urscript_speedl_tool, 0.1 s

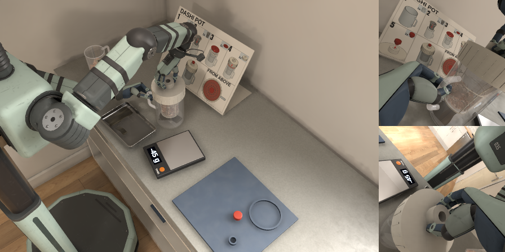R -75 918 934, 1 100 0, -80 1 -60, 35, tips 12 15 104, 18 61 105, 3 64 105, -11 56 102. L -154 1027 966, 83 17 -53, -53 0 -85, 0, tips 13 -37 103, 18 -41 105, 5 -38 101, -11 -45 101. Base. Camera 1130, 0 78 62, 100 0 0

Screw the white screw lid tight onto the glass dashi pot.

speedl(in_tool([-0.005, 0.004, 0.001, 0.00, 0.01, 1.23]), a=5) # right
rq_move(193) # right
set_thumb([0.000, 0.000, 0.000]) # right
set_index([0.000, 0.000, 0.000]) # right
set_middle([0.000, 0.000, 0.000]) # right
set_ring([0.000, 0.000, 0.000]) # right
speedl(in_tool([0.000, 0.000, 0.000, 0.00, 0.00, 0.00]), a=5) # left
rq_move(255) # left
set_thumb([0.000, 0.000, 0.000]) # left
set_index([0.000, 0.000, 0.000]) # left
set_middle([0.000, 0.000, 0.000]) # left
set_ring([0.000, 0.000, 0.000]) # left
set_base([0.000, 0.000, 0.00])
